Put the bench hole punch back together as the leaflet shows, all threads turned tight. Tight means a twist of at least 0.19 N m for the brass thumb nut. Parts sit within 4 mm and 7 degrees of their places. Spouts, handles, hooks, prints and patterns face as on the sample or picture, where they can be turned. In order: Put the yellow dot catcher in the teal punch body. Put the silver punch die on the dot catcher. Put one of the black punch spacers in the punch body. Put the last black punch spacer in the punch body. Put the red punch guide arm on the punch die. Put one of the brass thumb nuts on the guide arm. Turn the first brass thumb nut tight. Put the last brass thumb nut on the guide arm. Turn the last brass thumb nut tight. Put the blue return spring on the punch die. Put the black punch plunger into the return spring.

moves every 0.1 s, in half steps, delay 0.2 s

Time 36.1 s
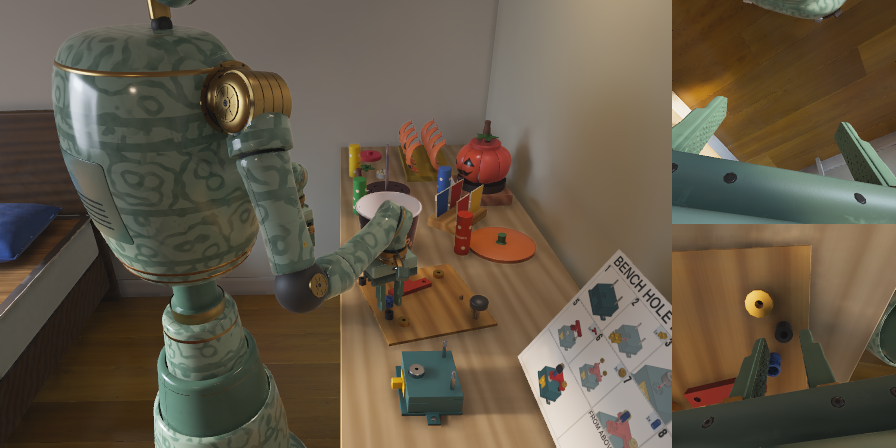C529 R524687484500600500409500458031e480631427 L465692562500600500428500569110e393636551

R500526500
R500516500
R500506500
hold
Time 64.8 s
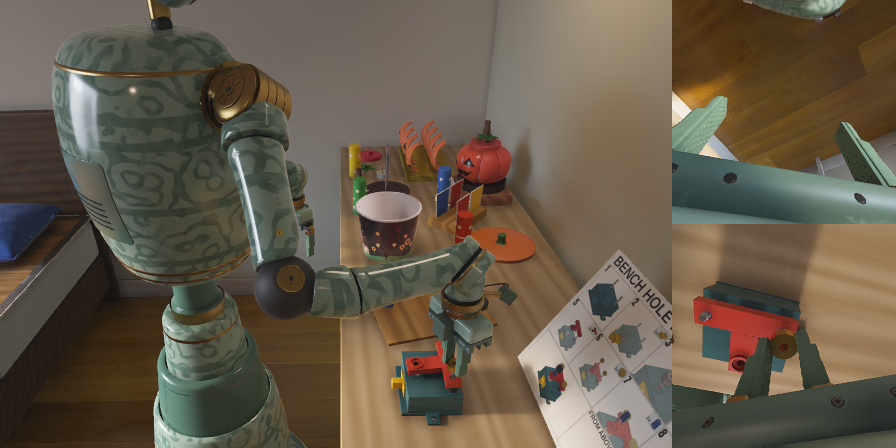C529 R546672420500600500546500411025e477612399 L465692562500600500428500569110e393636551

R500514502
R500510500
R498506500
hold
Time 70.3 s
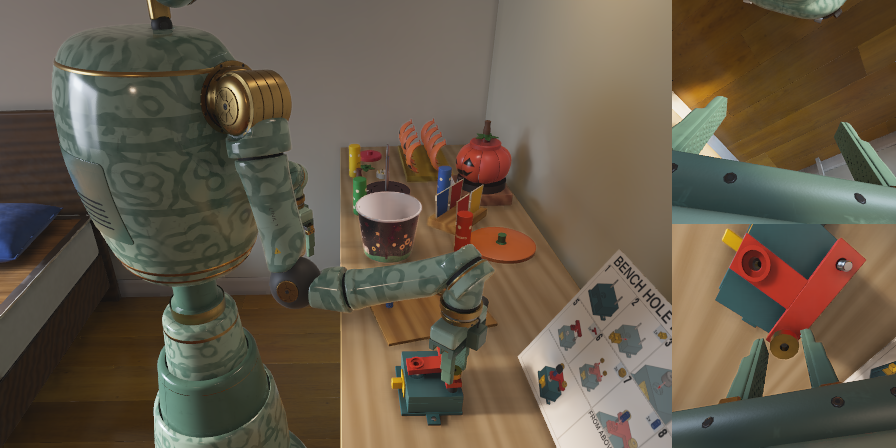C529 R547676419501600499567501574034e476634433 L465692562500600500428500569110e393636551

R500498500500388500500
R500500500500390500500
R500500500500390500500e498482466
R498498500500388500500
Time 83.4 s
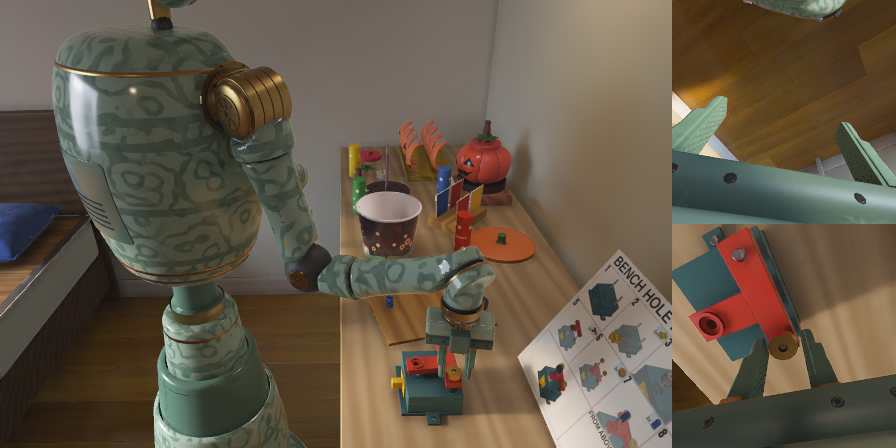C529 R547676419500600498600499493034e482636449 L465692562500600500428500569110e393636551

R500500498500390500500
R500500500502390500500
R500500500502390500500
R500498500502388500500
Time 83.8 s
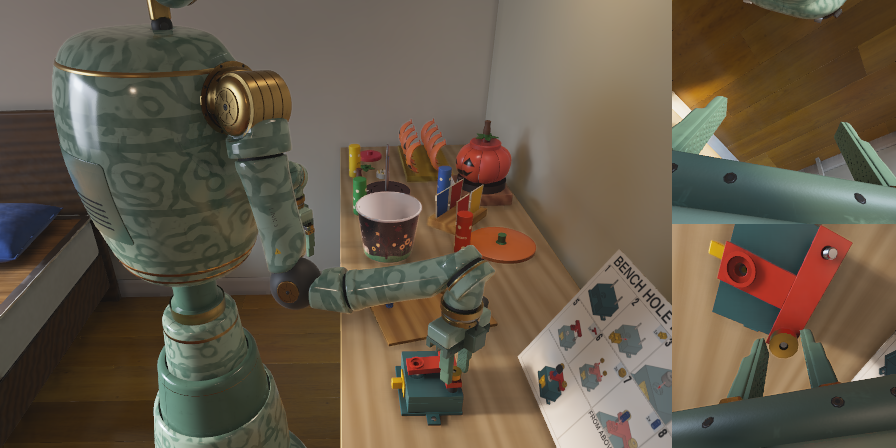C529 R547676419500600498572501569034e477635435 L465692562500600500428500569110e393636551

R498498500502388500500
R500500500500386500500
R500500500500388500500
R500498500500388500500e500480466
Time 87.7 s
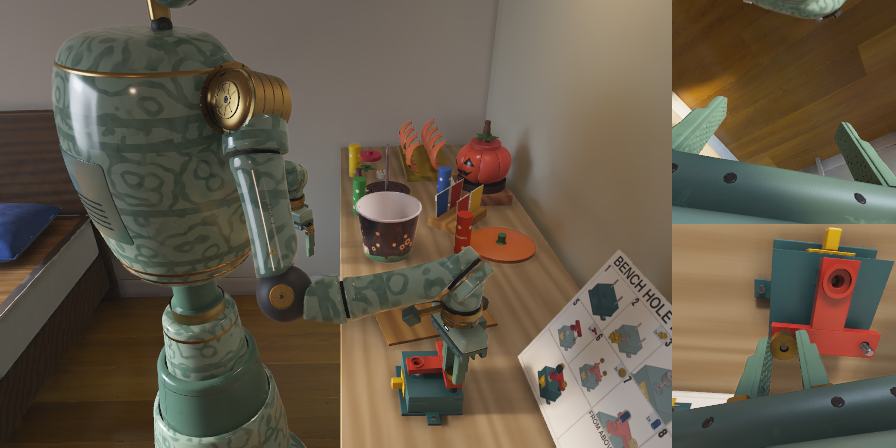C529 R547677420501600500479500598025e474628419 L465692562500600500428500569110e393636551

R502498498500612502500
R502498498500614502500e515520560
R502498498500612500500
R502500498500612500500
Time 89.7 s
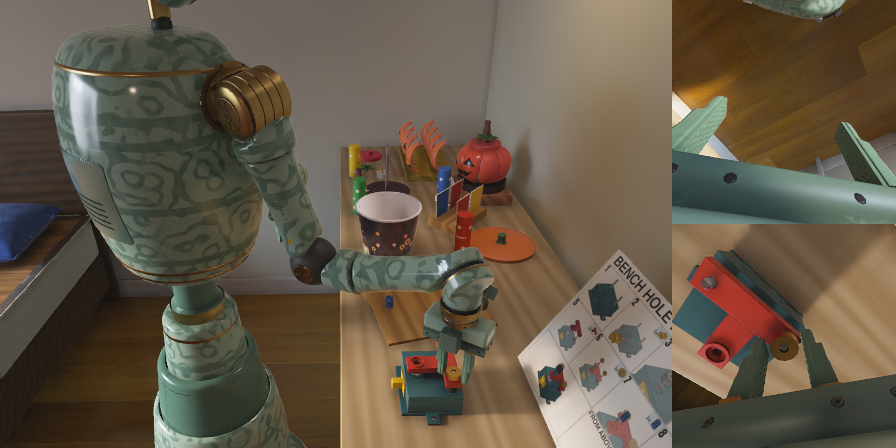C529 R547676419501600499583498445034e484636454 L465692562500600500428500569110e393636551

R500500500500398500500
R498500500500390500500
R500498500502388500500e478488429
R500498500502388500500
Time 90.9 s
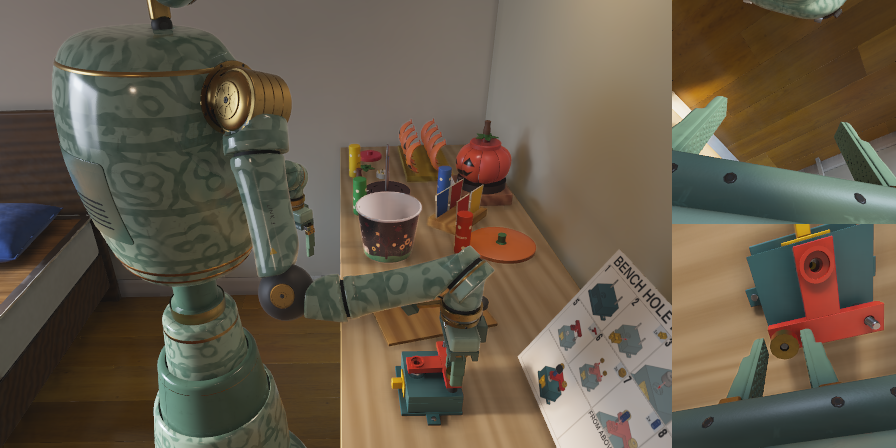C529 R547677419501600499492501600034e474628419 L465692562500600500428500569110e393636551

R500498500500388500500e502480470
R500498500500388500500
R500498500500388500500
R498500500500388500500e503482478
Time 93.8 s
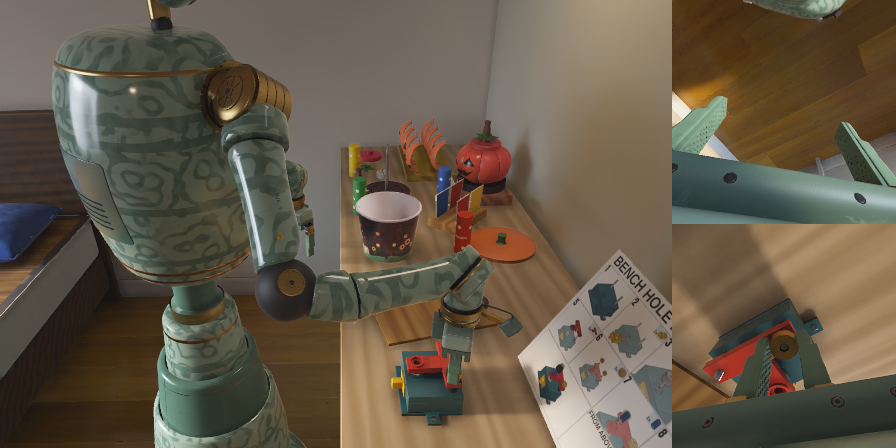C529 R547677420500600499466499406026e477615402 L465692562500600500428500569110e393636551

R500502500500612500500e492520519
R500502500500612498500
R500502500500612498500
R500502500500614498500e493520523
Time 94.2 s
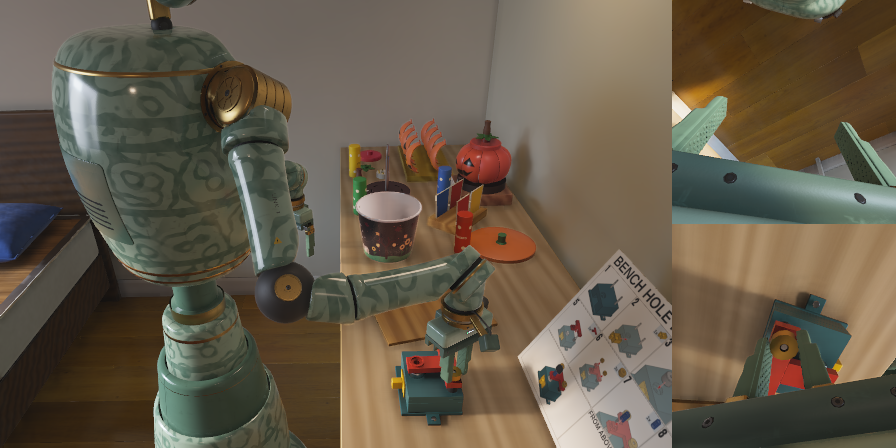C529 R547677420500600499415499447026e476618405 L465692562500600500428500569110e393636551

R500502500500614500500
R502502500500614500500e494524530
R502502500498614500500
R502502500498614500500e496524534
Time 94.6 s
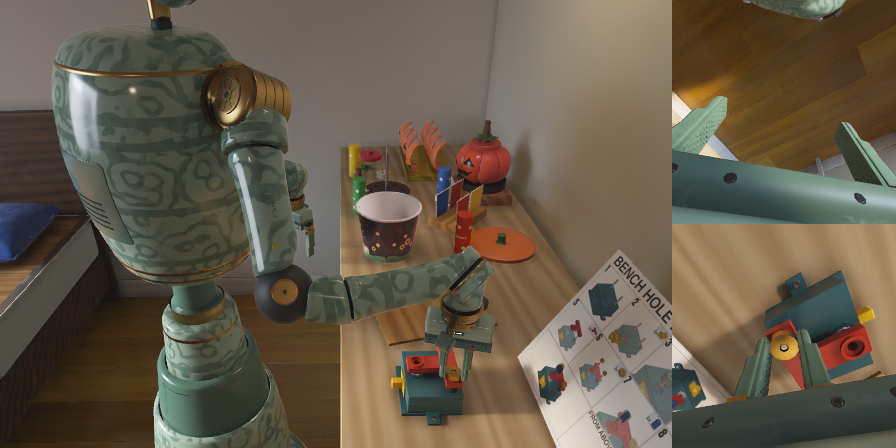C529 R547677420500600500403500526026e475622409 L465692562500600500428500569110e393636551

R502502500498614500500
R502502500498612500500
R502502500498612500500e501524540
R502502500498616500500
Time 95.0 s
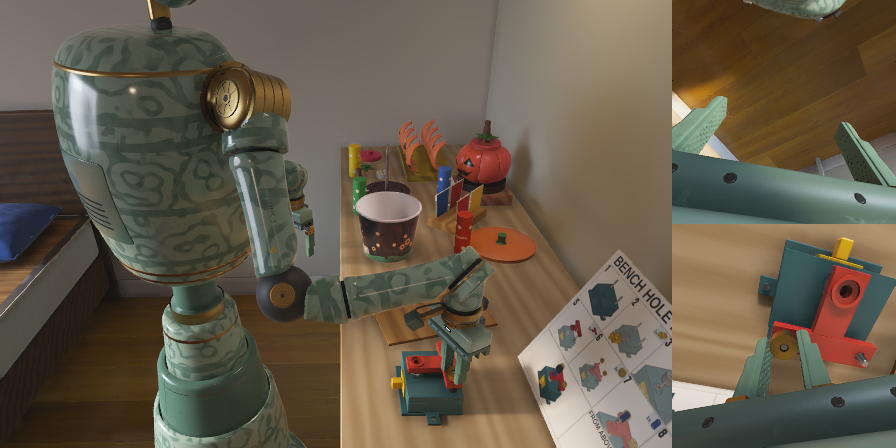C529 R547677420500600500464500593026e474626416 L465692562500600500428500569110e393636551

R502502500498616500500
R502502498498614500500e508522555
R502502498498612500500
R502502498498610500500 L500500500
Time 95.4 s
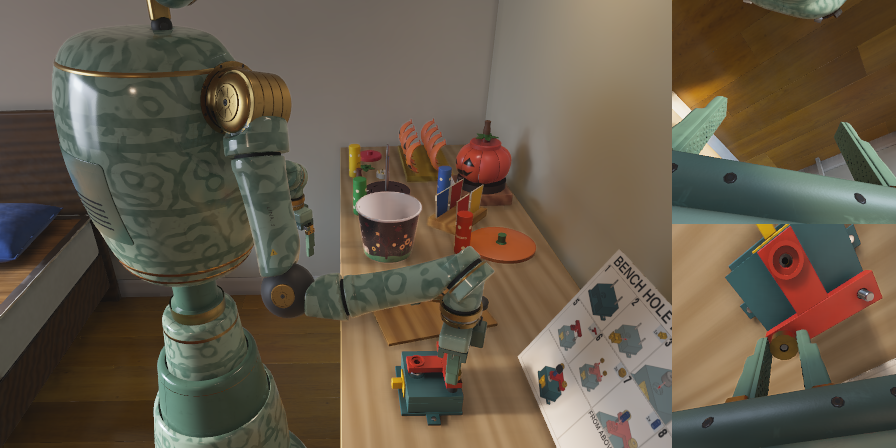C529 R547677420500600500546500589026e475631424 L465692562500600500428500569110e393636551

R502502500498598500500
R502502500500580500500
R500502500500558502500
R500502498500540502500
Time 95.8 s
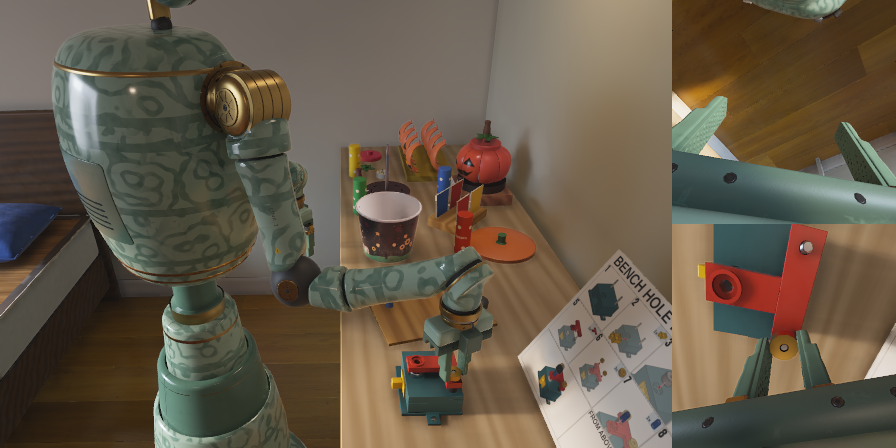C529 R547676420501600499594499534026e477635437 L465692562500600500428500569110e393636551

R500502498500524502500
hold
hold
R500502500500504502510
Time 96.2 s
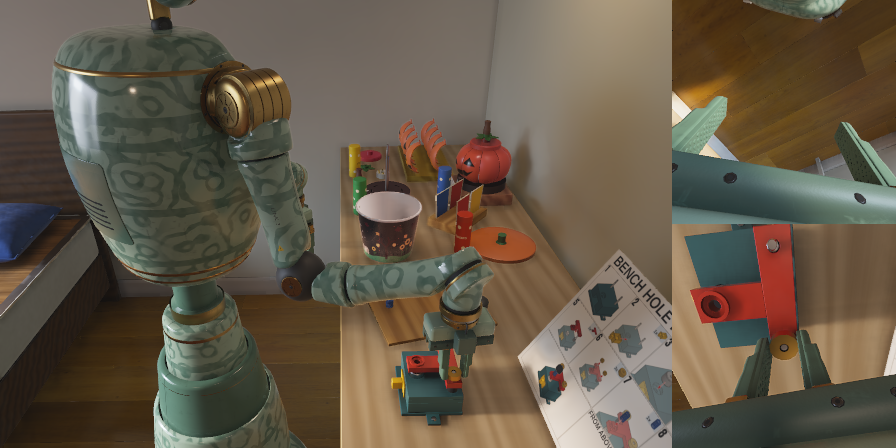C529 R547676419501600499599499512026e479636442 L465692562500600500428500569110e393636551

R500502500500504502507
hold
hold
hold
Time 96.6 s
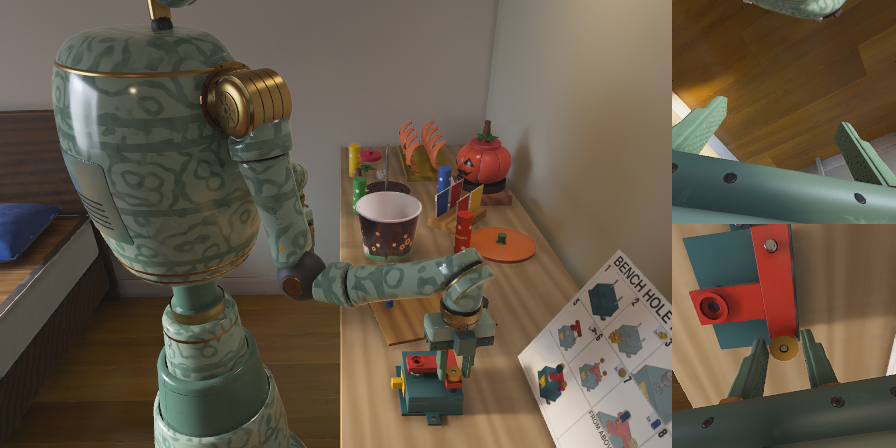C529 R547677419501600499599499510033e479636442 L465692562500600500428500569110e393636551

R500488498
R500476500500500500506
R500470502500498500500
R501472510500492500500
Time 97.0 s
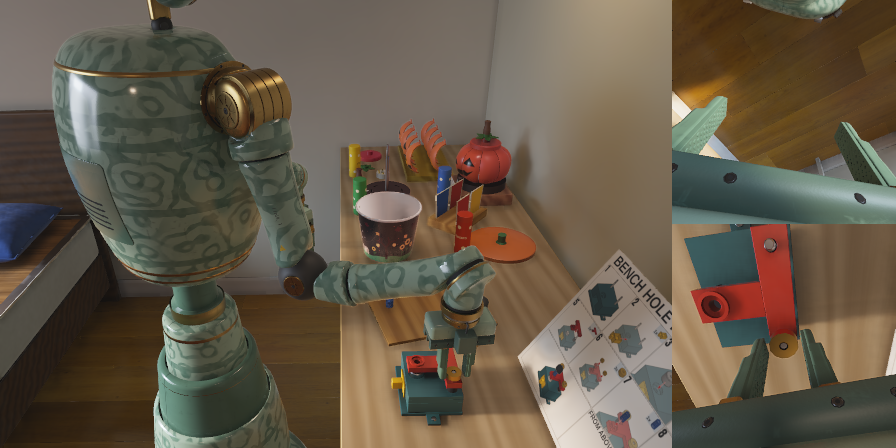C529 R547675419500600499600500510036e480636443 L465692562500600500428500569110e393636551

R504482533500472500500
R507494561500448500500e491502505
R510498590500426500500e488502499
R513500608500408500500
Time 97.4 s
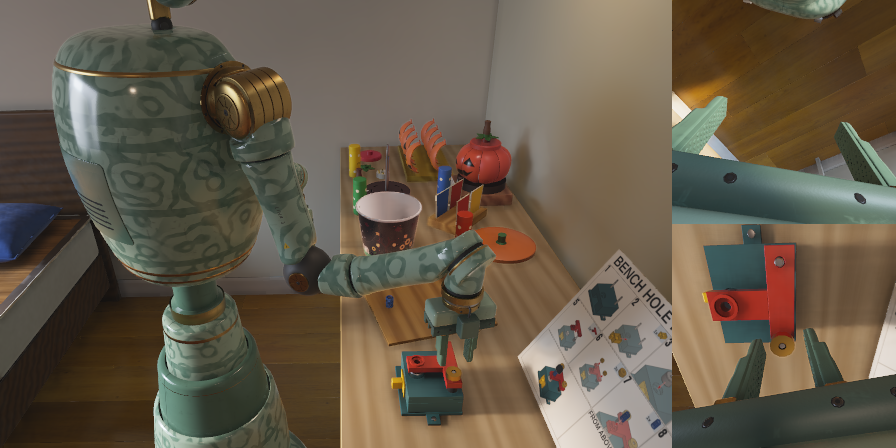C529 R548670424501600499597500524039e482636447 L465692562500600500428500569110e393636551

R514500616500400500500
R514500622500398500500
R514500620502400500500
R514500620502398500500
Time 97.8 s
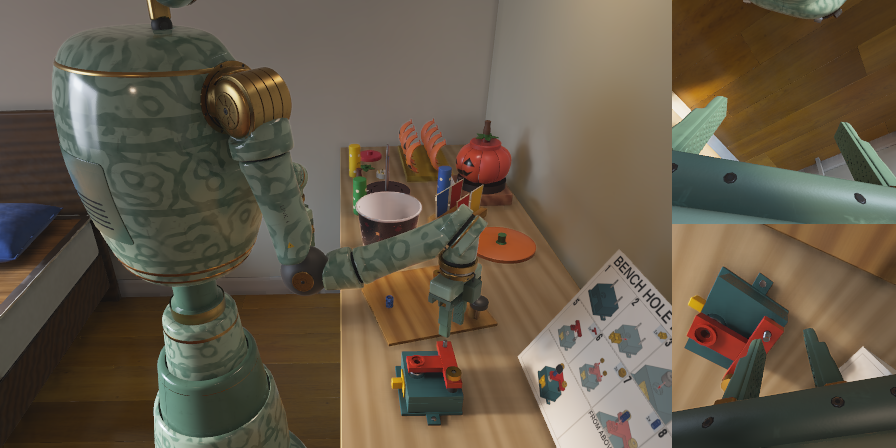C529 R551671448501600498560501580039e480636447 L465692562500600500428500569110e393636551

R514498620502398500500
R516498623502398500500
R515500625502398500500
R514502620502398500500
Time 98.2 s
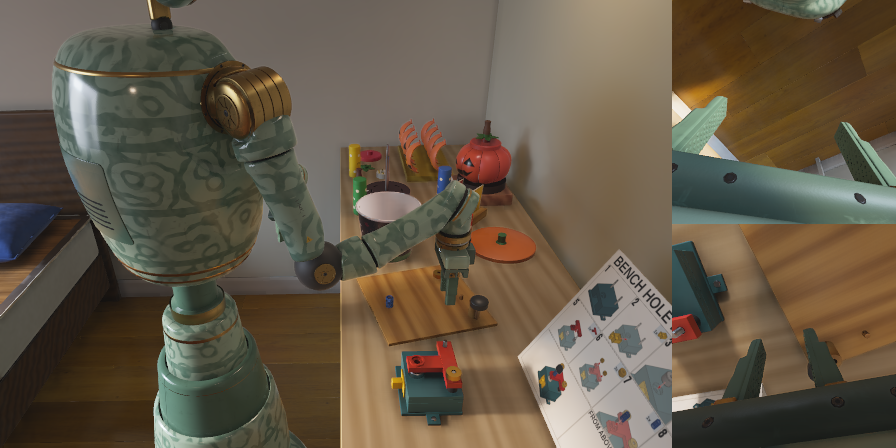C529 R553671470501600499499501600039e487635448 L465692562500600500428500569110e393636551

R514508620502398500500
R514516622502398500500
R514534622502398500500
R513552614502404500500
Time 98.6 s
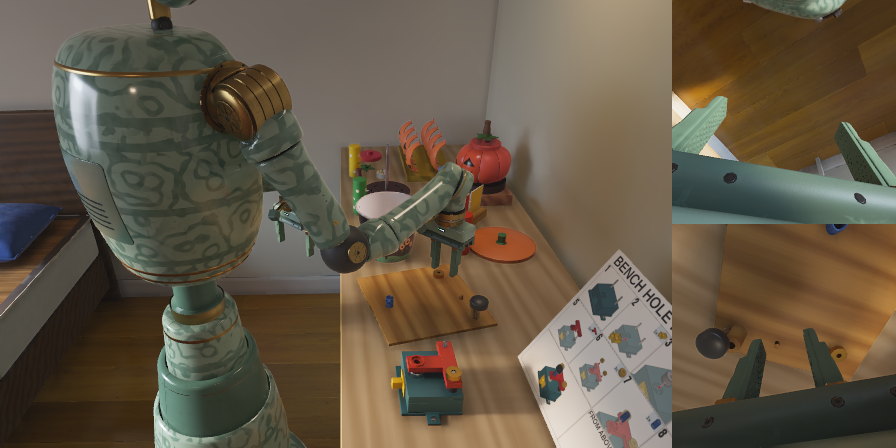C529 R557673499500600499424501565039e499630455 L465692562500600501428500569110e393636551

R511558592502422498500
R509552563502448498500
R504538535502472498500
R503520512502488498500
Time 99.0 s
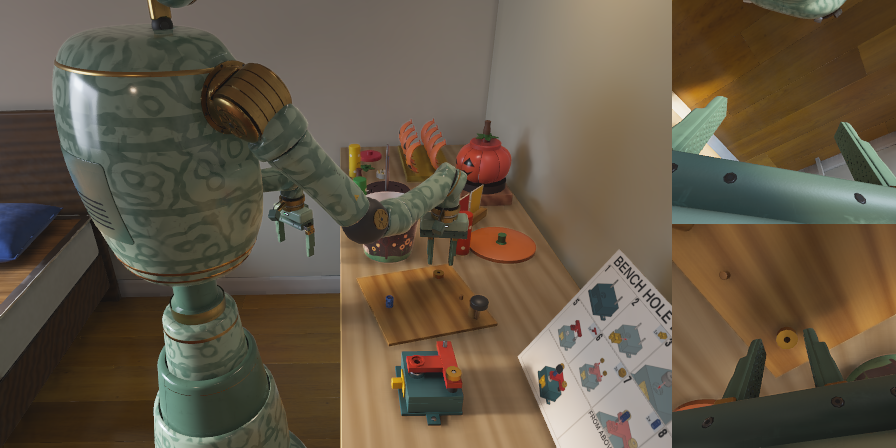C529 R559684521500600498400500508039e509623469 L465692562500600500428500569110e393636551

R502508502
hold
hold
hold
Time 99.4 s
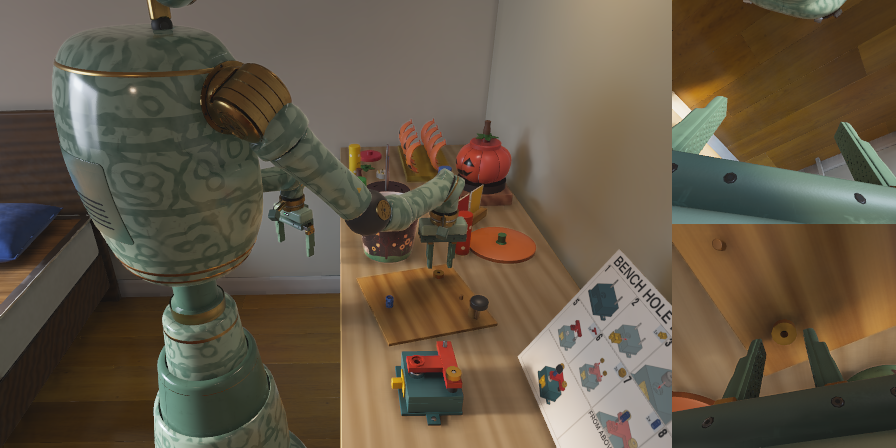C529 R560688524500600499400500499039e510621473 L465692562500600500428500569110e393636551

R500506498
R498512498
R498522500
R498530500
R500526500
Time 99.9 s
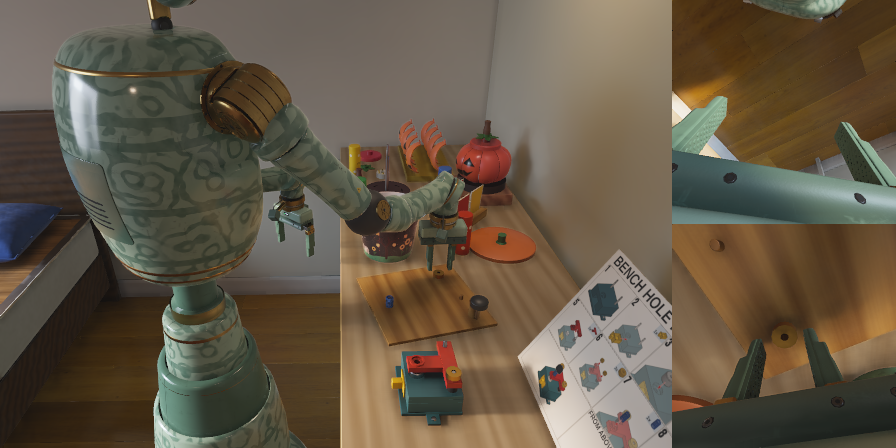C529 R560690524500600499400500499039e510621473 L465692562500600500428500569110e393636551

R500516500
R500506500
hold
hold
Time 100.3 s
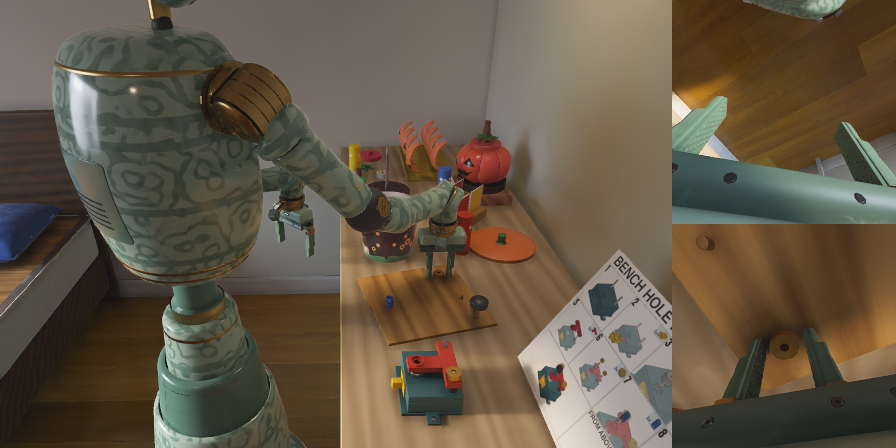C529 R560695523500600499400500499039e510620475 L465692562500600500428500569110e393636551

R500500500500500500482
hold
hold
hold
hold
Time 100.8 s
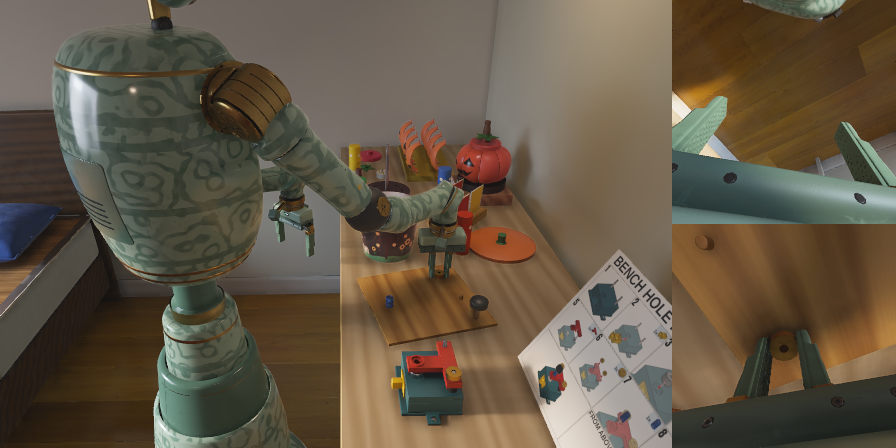C529 R560695523500600499400500499026e510620475 L465692562500600500428500569110e393636551

R498498500500500500494
hold
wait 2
R500490500
R500476498
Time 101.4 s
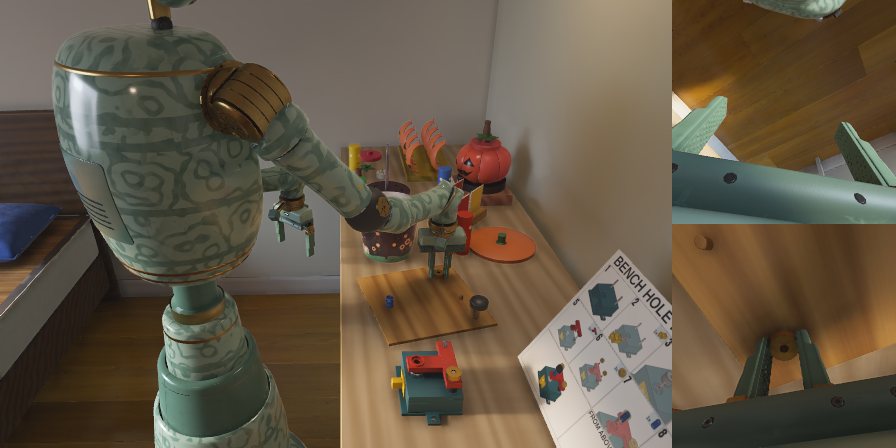C529 R560695523500600499400500499026e510620475 L465692562500600500428500569110e393636551

R498452486500490500500
R496430469500478500500
R491418439500456500500
R486418410500432502500
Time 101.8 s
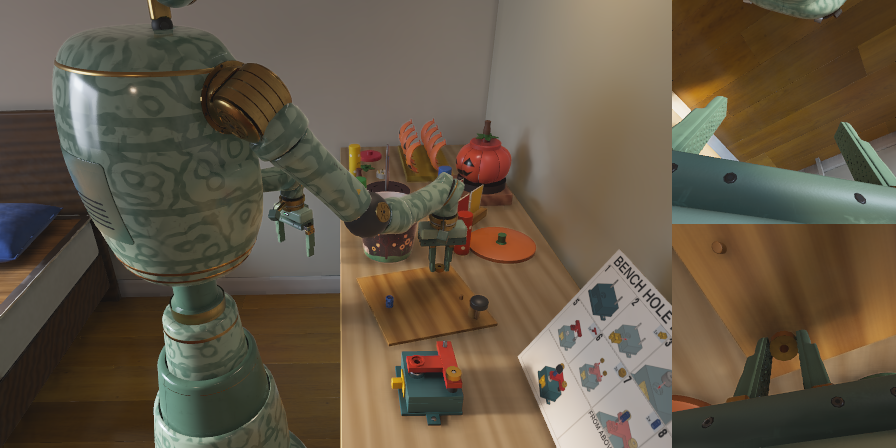C529 R559688522501600499400501494026e510621472 L465692562500600500428500569110e393636551

R485434389500416502500
R484454381500412502500
R482476379498408502500
R482492379498408502500e481476385
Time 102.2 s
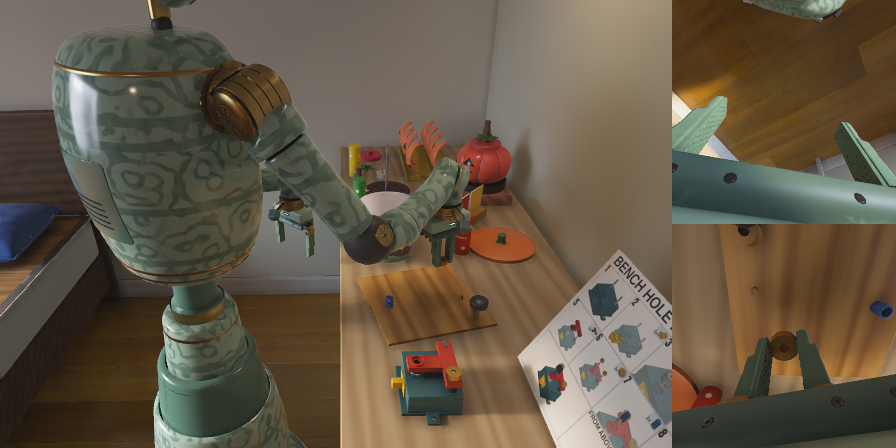C529 R557673506501600500412501453026e509623451 L465692562500600500428500569110e393636551

R482500379500408502500e471474390
R482500379500408502500e466468393
R480500377500408500500e460462399
R482500381500410500500e452462410
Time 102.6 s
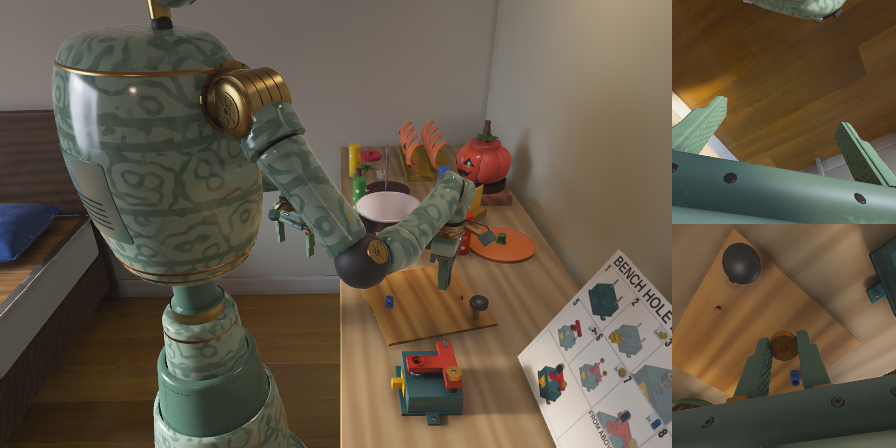C529 R552670477500600500469500405026e506618426 L465692562500600500428500569110e393636551

R482500383498412500500e449466423
R483500391498416500500e447474437
R486502412498432500500e455482456
R489506438498452500500e467490476
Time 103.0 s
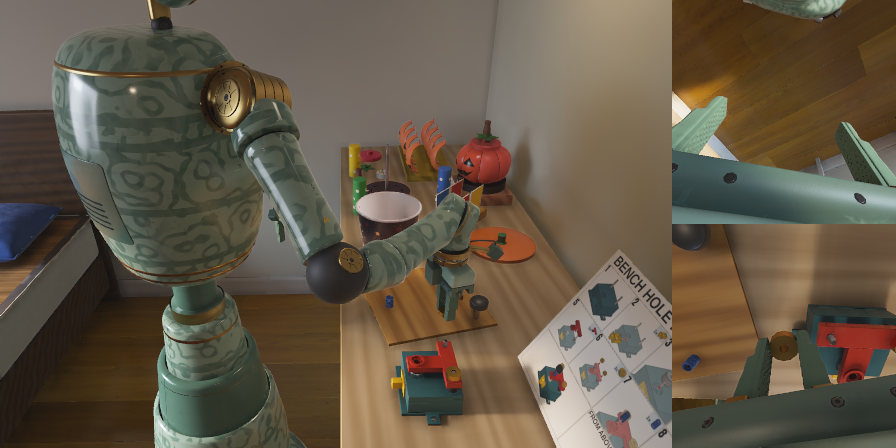C529 R548670452500600500534500406026e495611406 L465692562500600500428500569110e393636551

R494510469498474500500
R497512490
R498510498
R500504500
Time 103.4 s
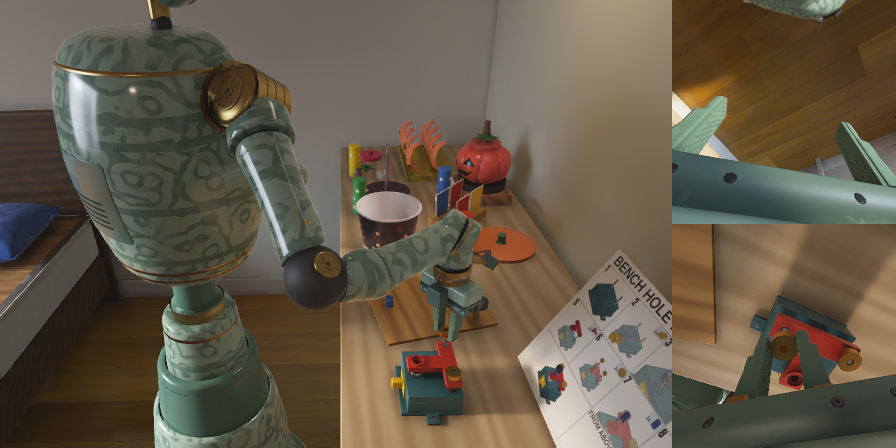C529 R547672441500600499561499421026e488608400 L465692562500600500428500569110e393636551

hold
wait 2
R500502502
R500506500
R500512500
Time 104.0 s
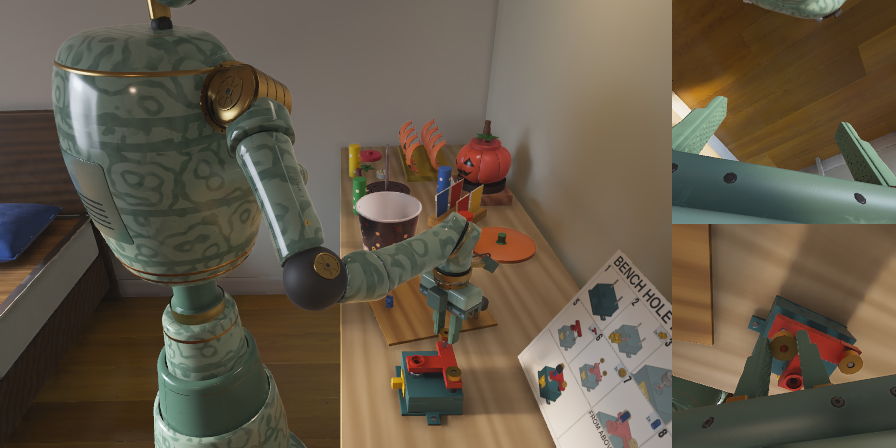C529 R547673441500600499561499420026e487609400 L465692562500600500428500569110e393636551

R500514500
R500514500
R500510500
R500506500
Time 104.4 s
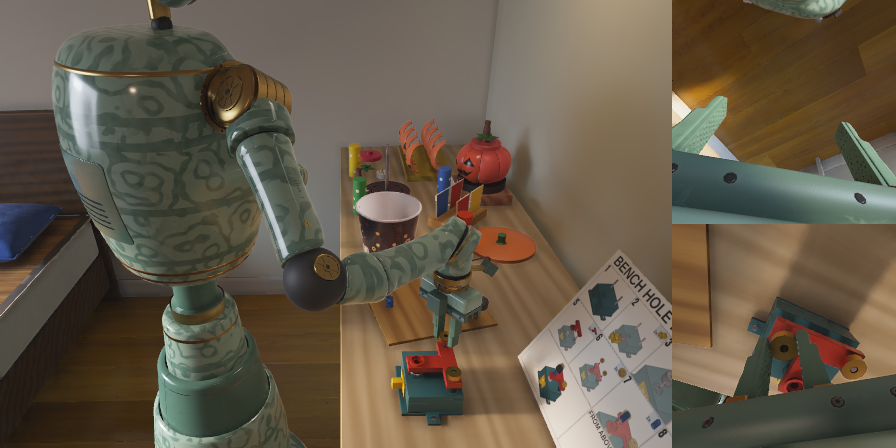C529 R547675441500600499561499420026e487610401 L465692562500600500428500569110e393636551

hold
hold
R500502500502526500500
R500502500502558500500e493514507
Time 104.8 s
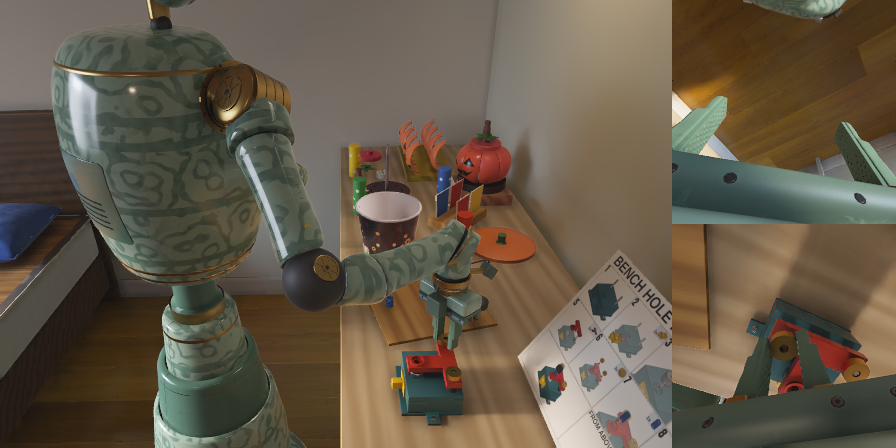C529 R547676441500600499561499420026e487610402 L465692562500600500428500569110e393636551

R500502500500584500500
R500502500500604500500e488520515
R500502500502612500500
R500502500500614500500e488520515
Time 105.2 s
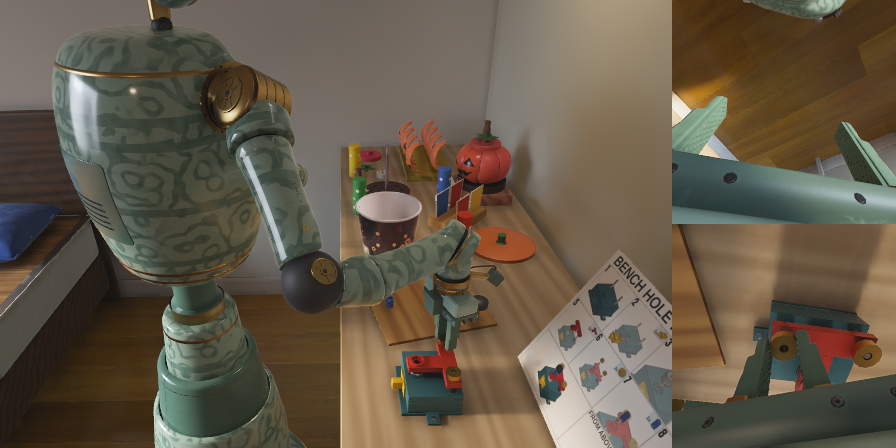C529 R547676441500600499537499407026e486612402 L465692562500600500428500569110e393637551

R500502500500614500500
R500502500500612498500e486520516
R500502500500612498500
R500502500500614498500e487522521
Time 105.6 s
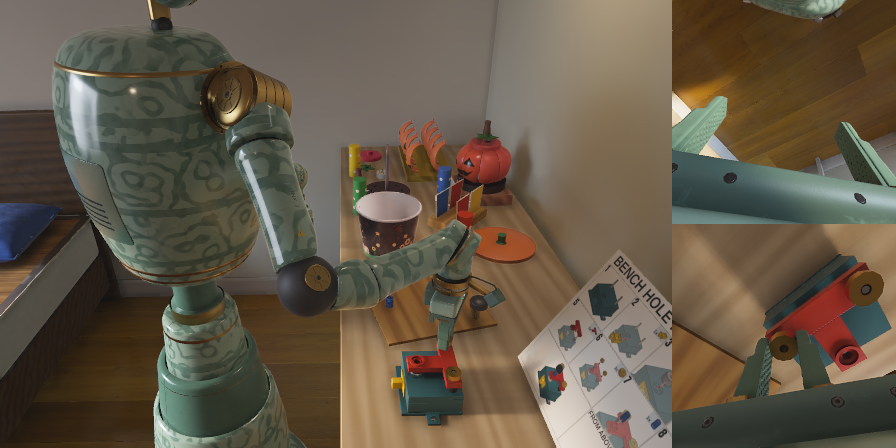C529 R547676441500600499448499414026e484616405 L465692562500600500428500569110e393637551

R502502500500614498500
R502502500500614498500e487522523
R502502500500614498500
R502502500500614498500e487524529
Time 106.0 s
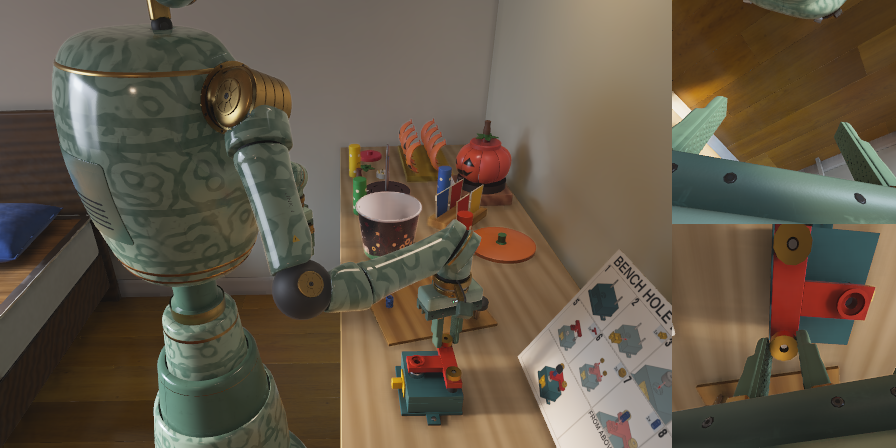C529 R547676441500600499402500480026e482620409 L465692562500600500428500569110e393636551

R502502500500612500500
R502502500500614500500e488524531
R502502500498616498500
R502502500498614500500e490524537
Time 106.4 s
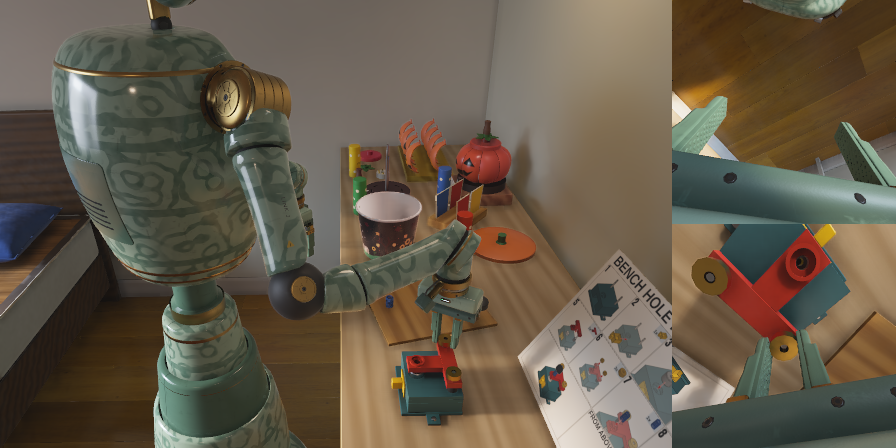C529 R547676441500600500413500550026e480624414 L465692562500600500428500569110e393636551

R502502498500612500500
R502502498500614500500e491526545
R502502498498614500500
R502502500498614500500
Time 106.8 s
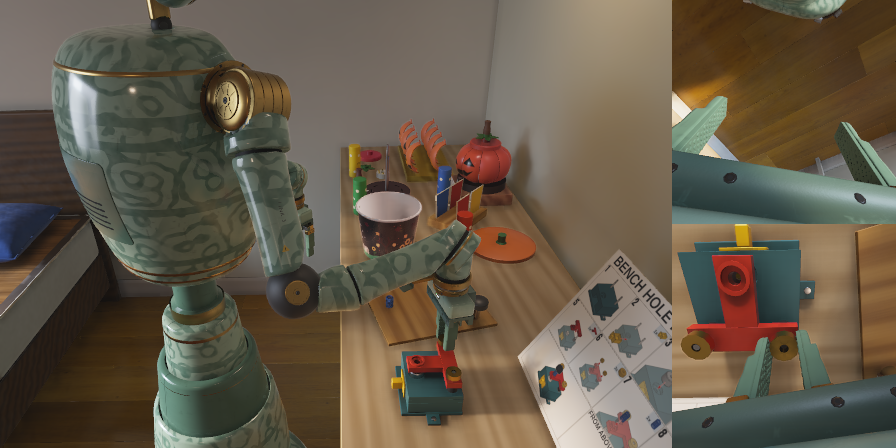C529 R547676441500600500479500598026e477629421 L465692562500600500428500569110e393636551

R502502500500612500500
R502502498500614500500e496522564
R502502498498614500500
R500502500498610500500
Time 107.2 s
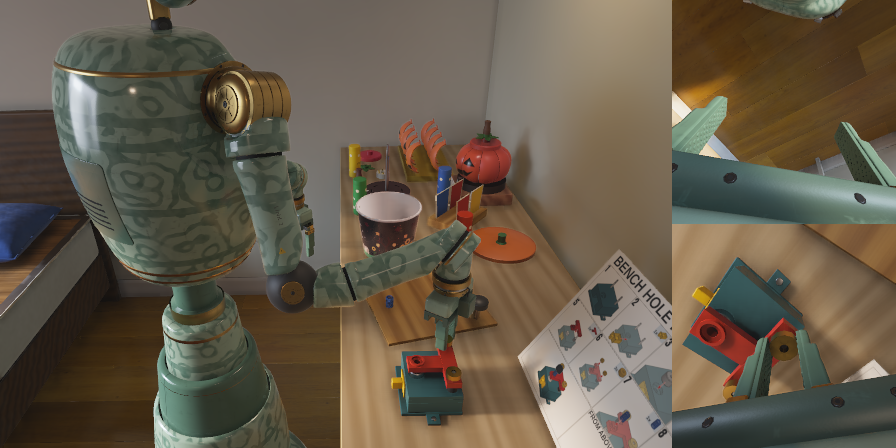C529 R547676441500600500567500575026e476634432 L465692562500600500428500569110e393636551

R500502500500594500500
R500502500500574500500
R500502500500542500500
hold
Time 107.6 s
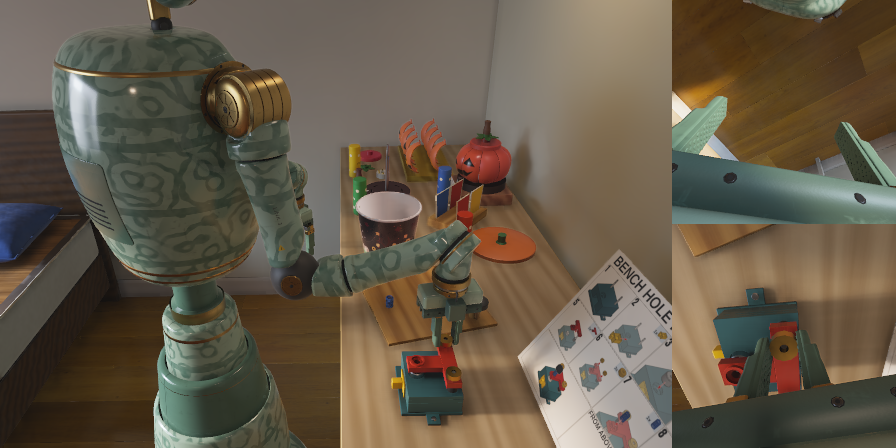C529 R547676440501600499600499506026e476637446 L465692562500600500428500569110e393636551

hold
R500502500500500502510
R500502500500500502508
R500500498500496500500
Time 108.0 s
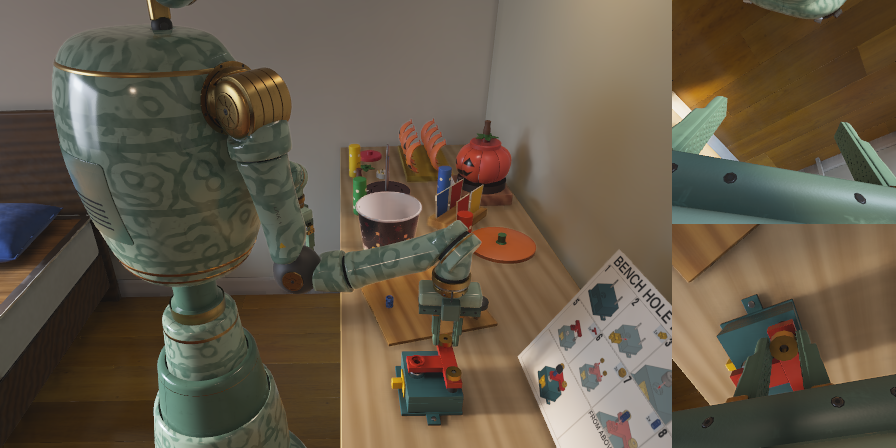C529 R547676440501600499599499488026e477638450 L465692562500600500428500569110e393636551

R498498498500468500500
R500498500500436500500e494494451
R500498500500410500500
R500500498500396500500
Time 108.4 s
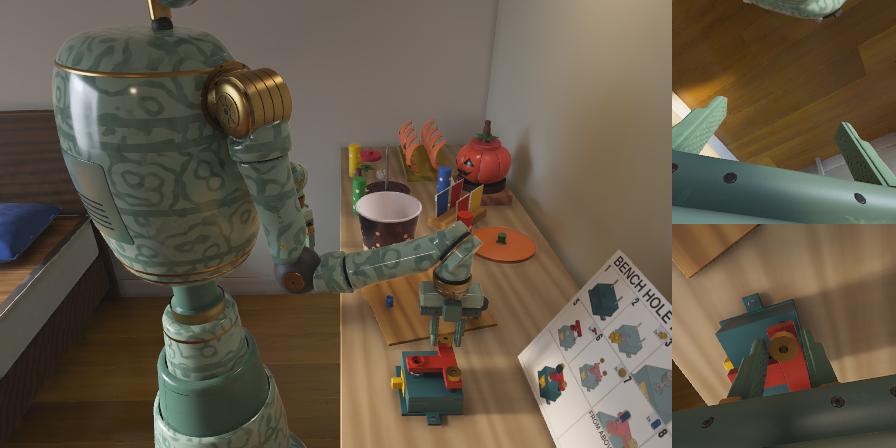C529 R547676440500600499600500498034e477637448 L465692562500600500428500569110e393636551

R500500498500390500500
R498498500502388500500
R498498500502388500500
R500500500502390500500
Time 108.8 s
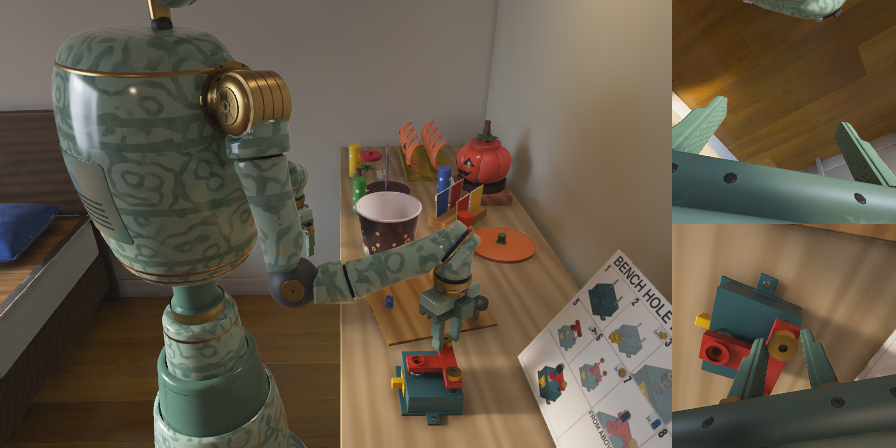C529 R547677440500600498576501565034e476635434 L465692562500600500428500569110e393636551

R500500500500388500500
R500498500500386500500
R500498500500388500500e508478465
R500498500502388500500
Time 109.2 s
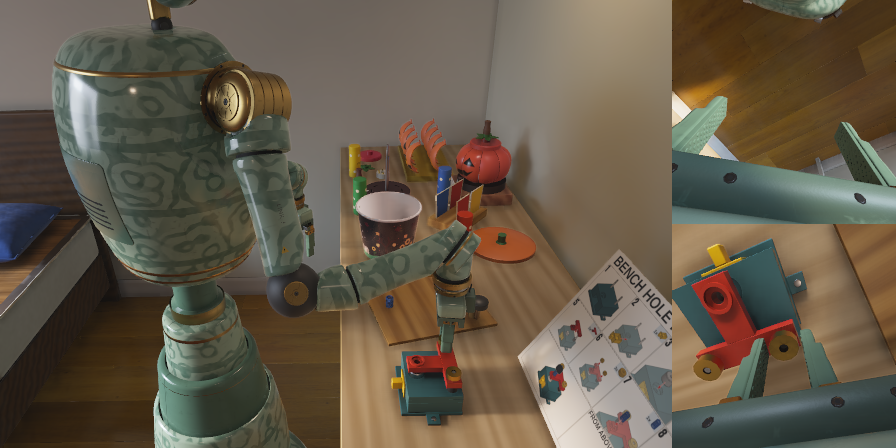C529 R547677441500600499502501600034e477629422 L465692562500600500428500569110e393636551

R500498500502388500500e509480471
R500500498500390500500
R500500500500388500500e509480477
R500498500500386500500
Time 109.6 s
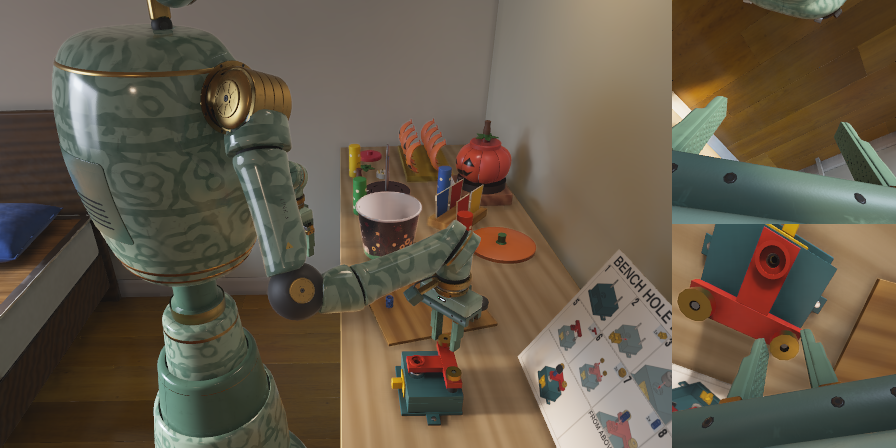C529 R547676441500600499428501569034e479624415 L465692562500600500428500569110e393636551

R500498500500388500500e511482479
R498500500500388500500
R500500500500388500500e508482483
R500498500500388500500
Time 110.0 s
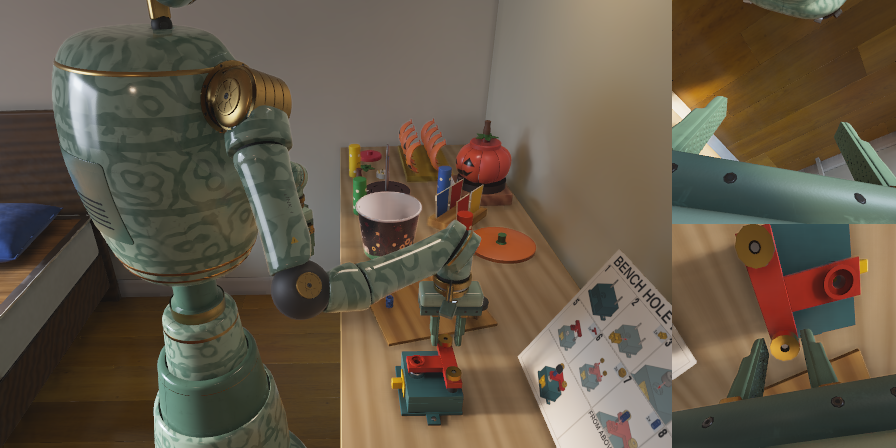C529 R547677441500600499400500493034e482620409 L465692562500600500428500569110e393636551

R500498500502388500500e510482485
R500500500502388500500
R498500500500388500500e508486487
R498498500500390500500
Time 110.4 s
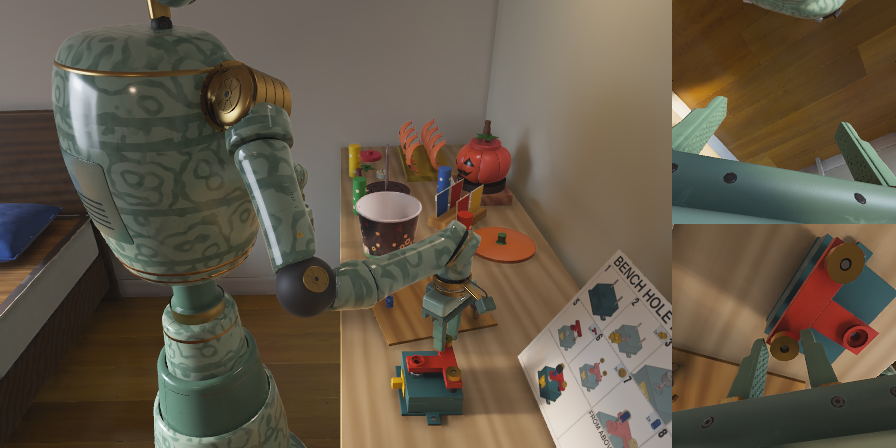C529 R547677441500600499438500422034e484616406 L465692562500600500428500569110e393636551

R498498500500400500500
R500498500500420500488e505490493
R500500500500454500500
R500500500500484500500
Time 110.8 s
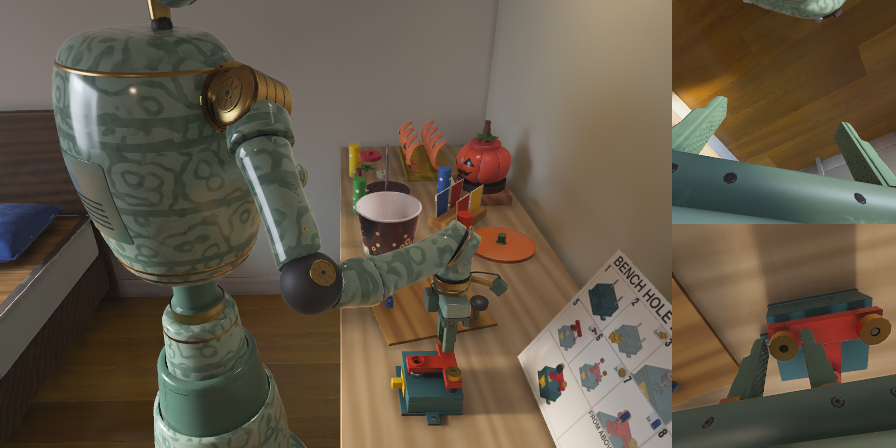C529 R547677441500600499513499401034e486612403 L465692562500600500428500569110e393636551

R500500500
hold
R500500500500500500493
R500500500500500500504
hold
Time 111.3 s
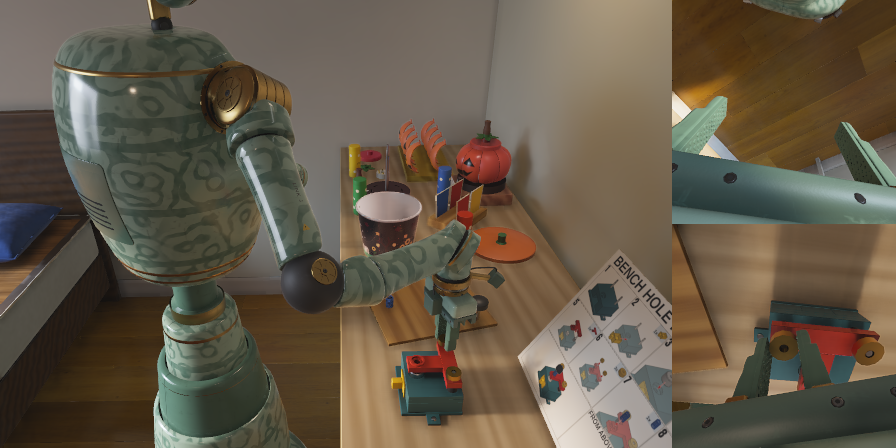C529 R547677441500600499533499406026e486612402 L465692562500600500428500569110e393636551

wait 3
R500500500500536500500
R500500500500572500500
R500500500500594498500e489516511
R500500500500608498500
R500500500500612500500e488520517
